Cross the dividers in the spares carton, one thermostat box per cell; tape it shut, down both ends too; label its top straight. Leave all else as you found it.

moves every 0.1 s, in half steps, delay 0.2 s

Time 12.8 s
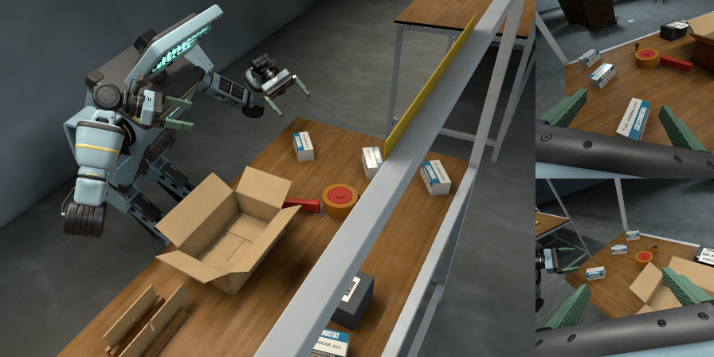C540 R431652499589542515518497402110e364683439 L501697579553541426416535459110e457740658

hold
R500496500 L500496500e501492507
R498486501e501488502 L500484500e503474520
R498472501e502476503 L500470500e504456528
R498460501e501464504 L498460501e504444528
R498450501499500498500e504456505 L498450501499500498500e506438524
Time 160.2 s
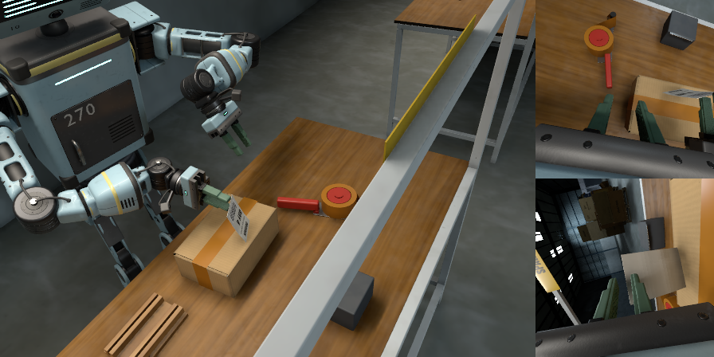C540 R453689448587516453486599507020e340670435 L463679493548584474452500412036e464643579

R470528520
R471530518
R472532516
R480524510
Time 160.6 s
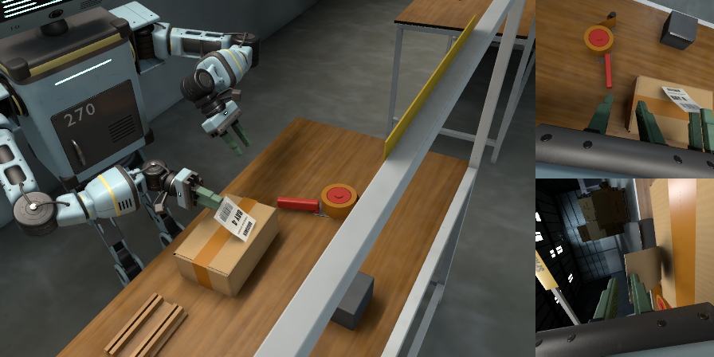C540 R447695453587516453486599507020e336675436 L463679493548584474452500412036e464643579

R492510503
hold
hold
R503504508
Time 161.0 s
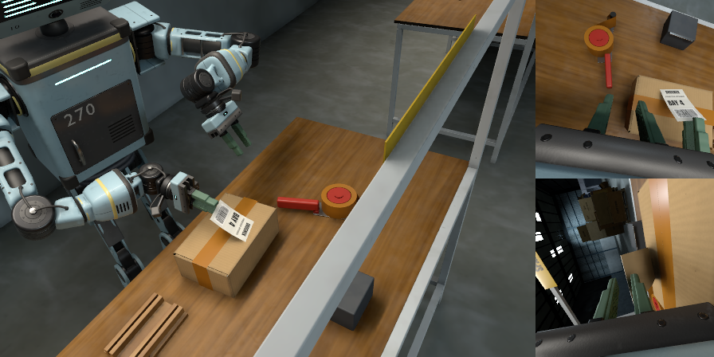C540 R444698454587516453486599507020e334677436 L463679493548584474452500412036e464643579

R505510516
R504514522
R503514520
R498520517e505506509
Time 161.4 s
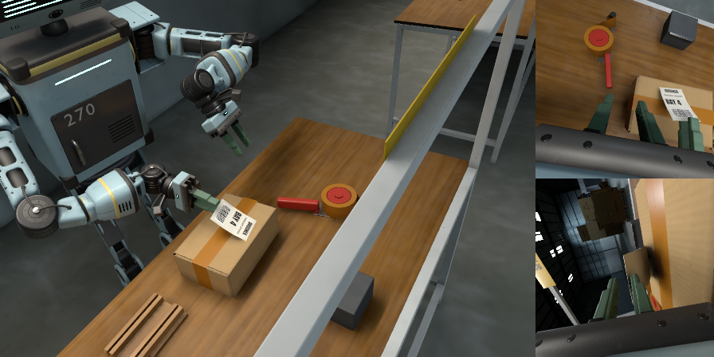C540 R445700457587516453486599507020e335678438 L463679493548584474452500412036e464643579

R490528510
R488532507
R491532505
R495520504
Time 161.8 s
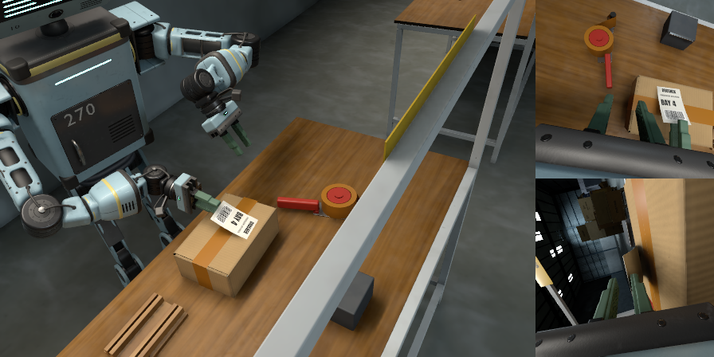C540 R443706460587516453486599507020e336681440 L463679493548584474452500412036e464643579

hold
hold
hold
R502500503 L501510472502500506500
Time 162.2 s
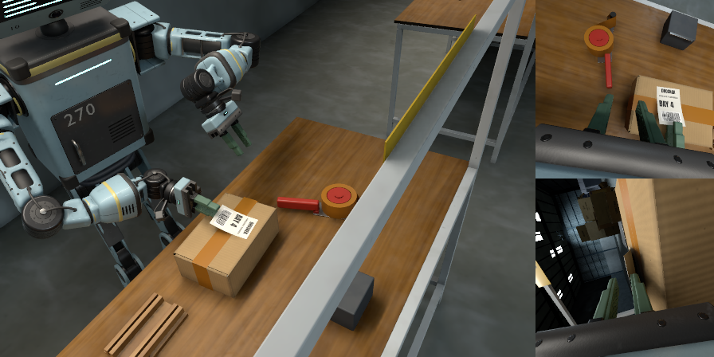C540 R443708461587516453486599507020e335682441 L463679493548584474452500412036e464643579

R506500508 L500520442507500512500
R507502509 L501530416509500515500
R507500509 L498536400511498517500
L491544403509498518500
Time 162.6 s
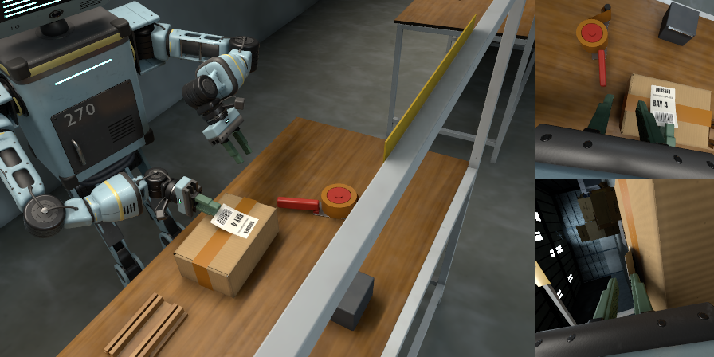C540 R444708462587516453486599507020e336682443 L464683482542588478453500412036e462644568

L484550414508500517500
L479556430507500512500
L474558444505500509500
L474552457503500508500
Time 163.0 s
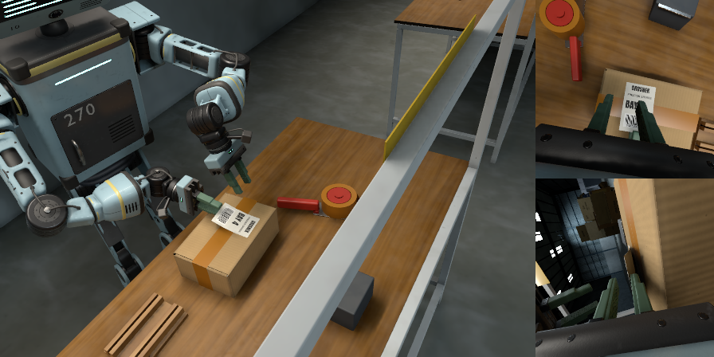C540 R444708463587516453486599507020e337683443 L461694463530594485453500412036e454647548

L481542469502500506500
L489524483
hold
hold
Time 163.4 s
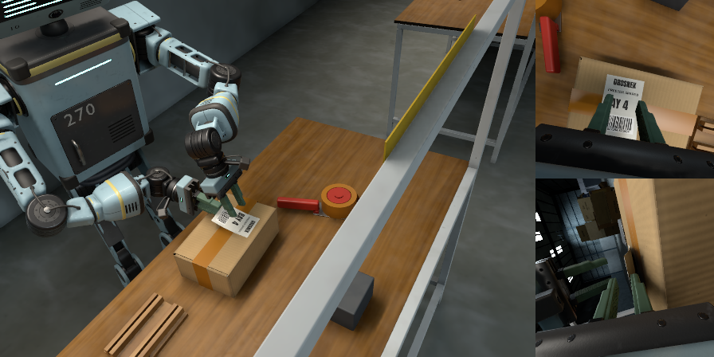C540 R444708463587516453486599507020e337683443 L457703456526596487453500412036e449651540

hold
R504500505 L499516511
R507500509 L496532521
R506500511 L493538521
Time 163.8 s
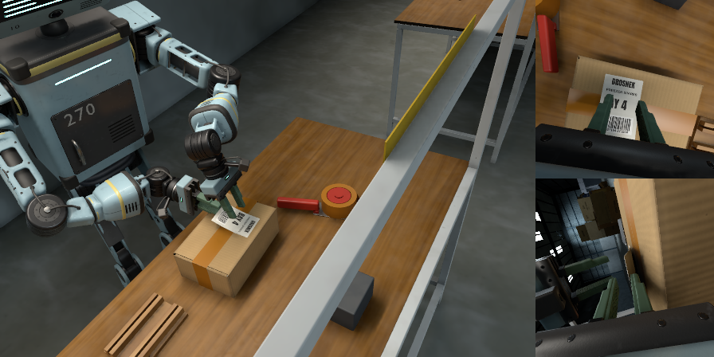C540 R444708463587516453486599507020e337683443 L457704456526595486453500412036e449652541

L491534512
L494532505
L496528501
L499522498
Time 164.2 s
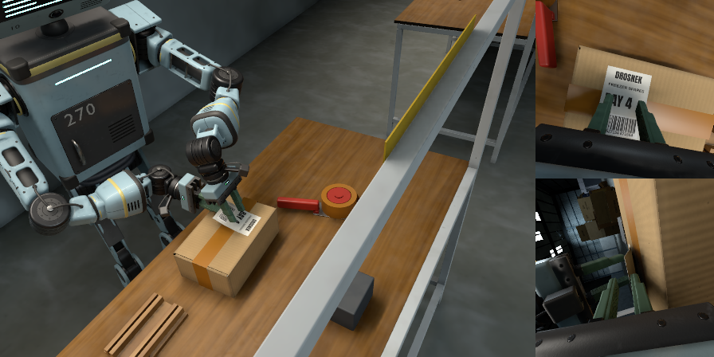C540 R445708464587516453486599507020e338683444 L455712459526596486453500412036e449656544

L500520500
L500512500
hold
hold
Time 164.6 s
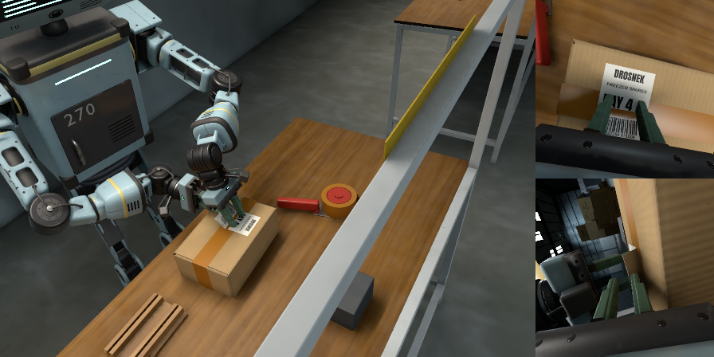C540 R445708464587516453486599507020e338683444 L455715459526595486453500412036e448657544

hold
R492500503 L500508500
R482500509
R471500515e487504493
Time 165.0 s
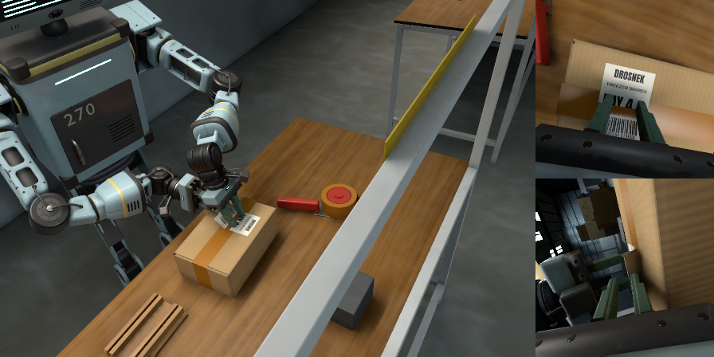C540 R444708465587516453486599507020e337683444 L455715459526595486453500412036e448657544

R462500519e484506492
R453496524e478510494
R446492529e474512495
R443480531e475510494
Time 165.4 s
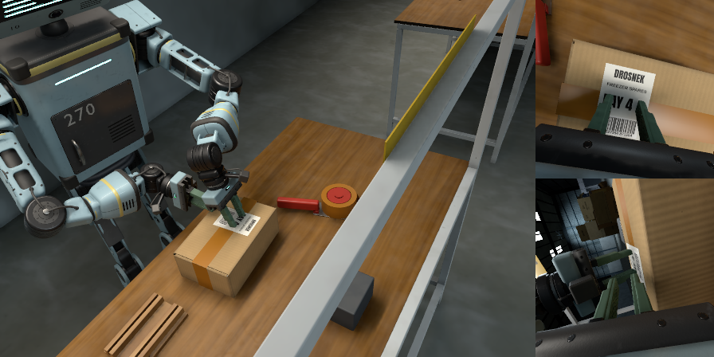C540 R436708469587516453486599507020e333685443 L455715459526595486453500412036e449657544

R445476527e478508494
R468482515
R491494505
hold
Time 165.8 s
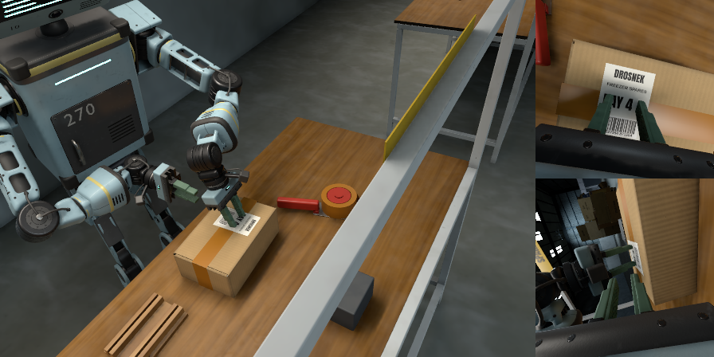C540 R425704475587516453486599507020e329686442 L455715459526595486453500412035e449657544

hold
R502500499
hold
hold
R503500498
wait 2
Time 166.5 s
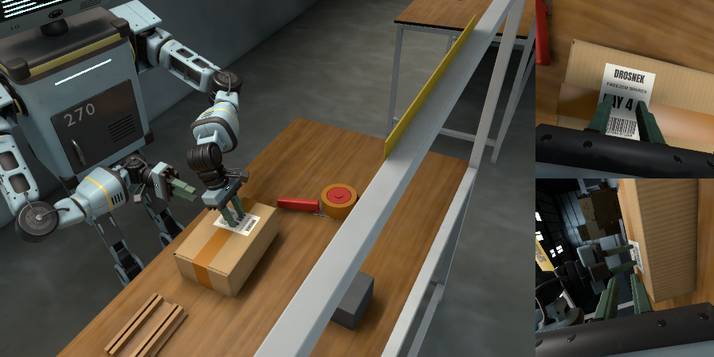C540 R425704475587516453486599507020e329687442 L455715459526595486453500412035e449657544

hold
R496490501 L500492500
R490480503 L494478505
R484466505 L471478515
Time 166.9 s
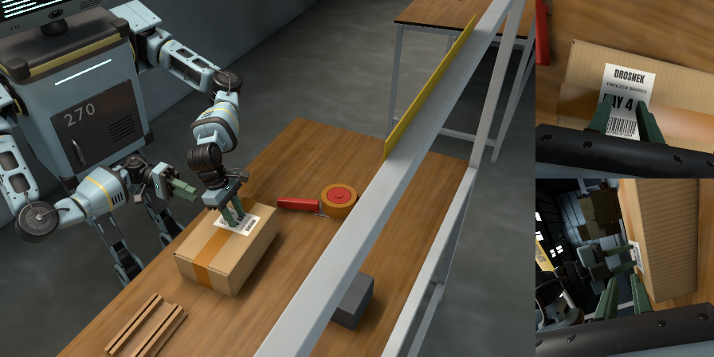C540 R425703475587516453486599507020e329687442 L455715459526596486453500412036e449657544

R478458507 L449494529e509500515
R473454508 L460518523
R475456507e500490490 L483530511
R481466505e502490493 L496524501
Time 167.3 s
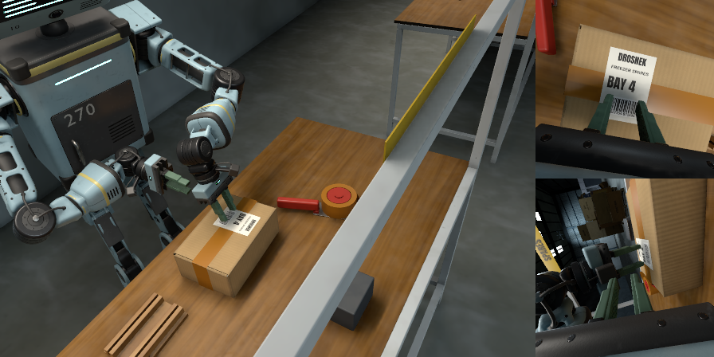C540 R420694476587516453486599507020e328685440 L447713464526595486453500412036e450657546

R488478504e502494496 L499506498
R496490501 L502490499
L508474494
L535468480
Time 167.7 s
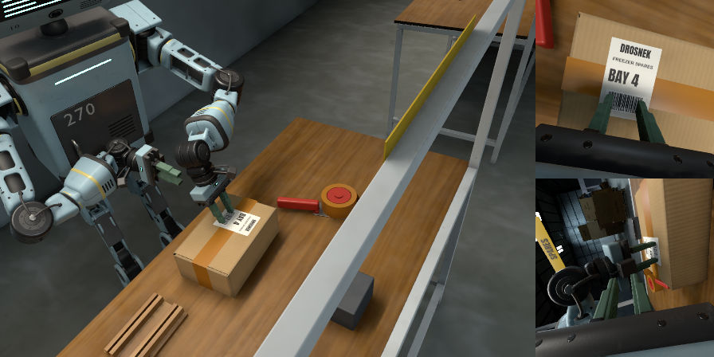C540 R417689477587516453486599507020e328684438 L446715464526596486453500412036e450658546

L561480468
R500502500 L572500462
L565518463
L540530477
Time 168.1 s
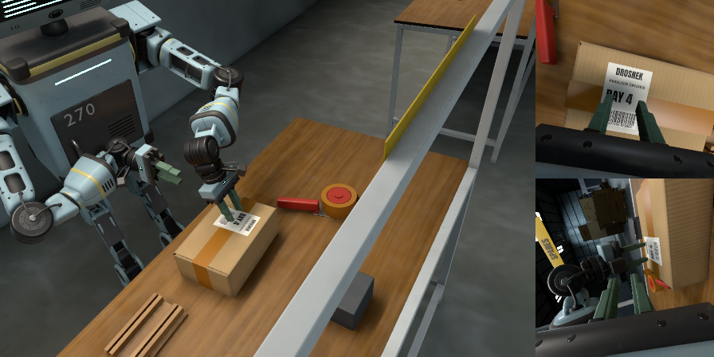C540 R417689477587516453486599507020e328684438 L458710458526596486453500412036e449654542

L515530491
L502520499
L500506500
L501488502
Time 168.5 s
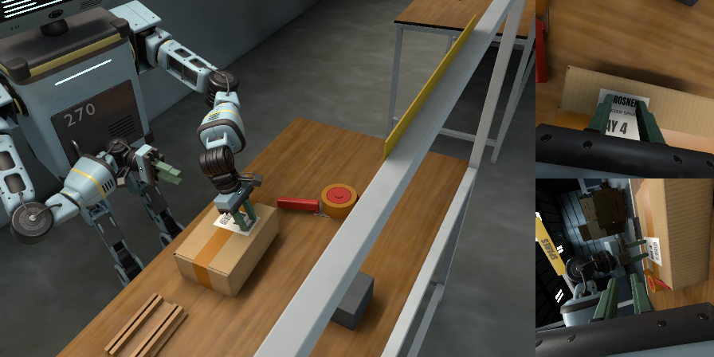C540 R417689477587516453486599507020e328684438 L463715455526595486453500412035e447655539

L501472502
L500474500
hold
hold
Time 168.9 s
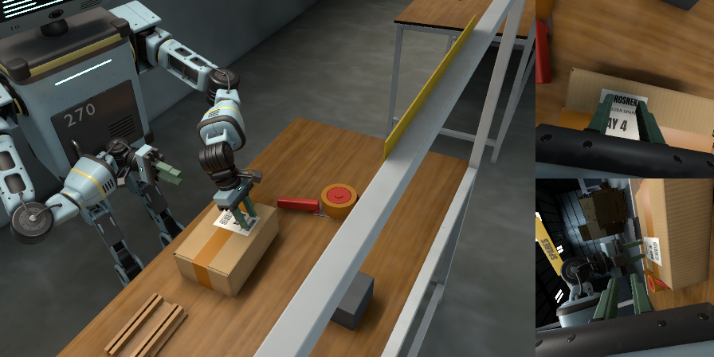C540 R417689477587516453486599507020e328684438 L464711455526595486453500412036e448653540

hold
L492474503498500497540
L483444508495500491540
L477418513492500486540
L471406518492500483540
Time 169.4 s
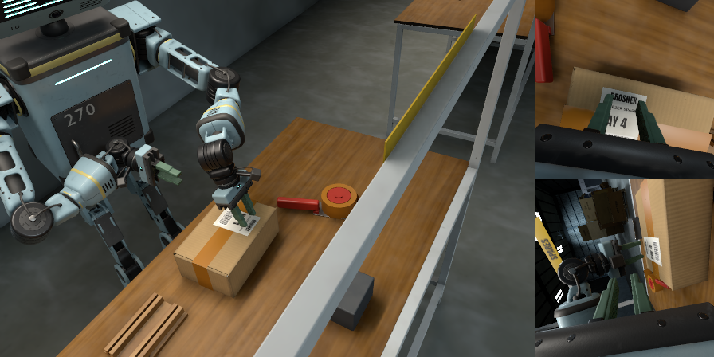C540 R417689477587516453486599507020e328684438 L463709455527595486453500412042e448653540

L469398516492500483539
L471404515493500485500
L477426513494500489500
L485448509495500491500
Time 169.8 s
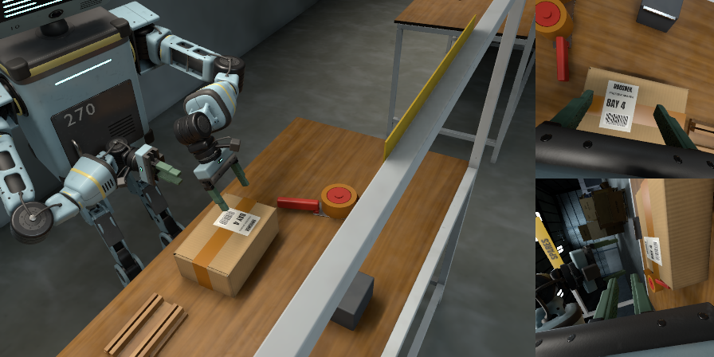C540 R417689477587516453486599507020e328684438 L456686459540589479453500412107e454643545

L492474503
hold
L500500500
hold
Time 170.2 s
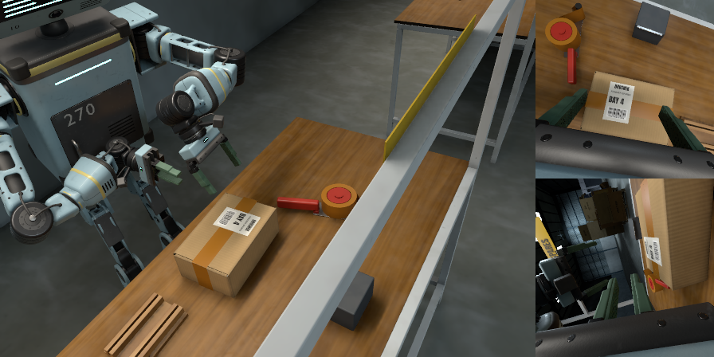C540 R417689477587516453486599507020e328684438 L453676460545586476453500412110e454640545

R500500500500500500540
R500500500500500500540
R500500500500500500540
R500500500500500500533
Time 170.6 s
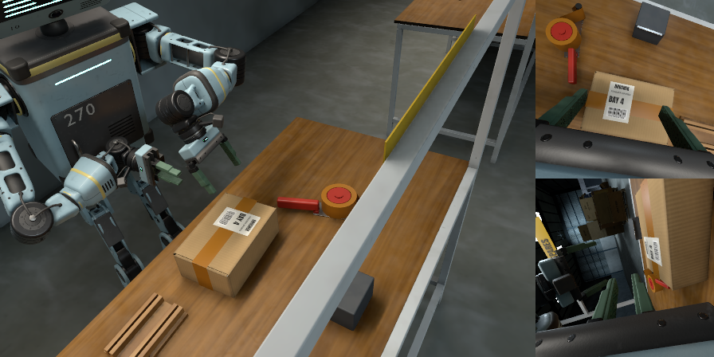C540 R417689477587516453486599507037e328684438 L453676461544586477453500412110e454640545

hold
hold
hold
hold
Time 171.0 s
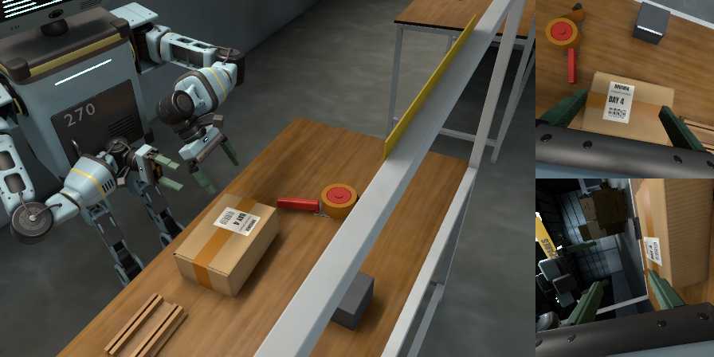C540 R417689477587516453486599507070e328684438 L453676461544587477453500412110e454640545

hold
hold
R498500501
hold
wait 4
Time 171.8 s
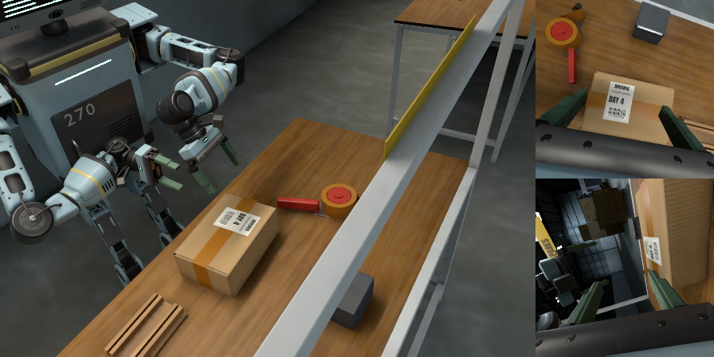C540 R417689477587516453486599507070e328684438 L453676461544587477453500412110e454640545

hold
hold
hold
hold
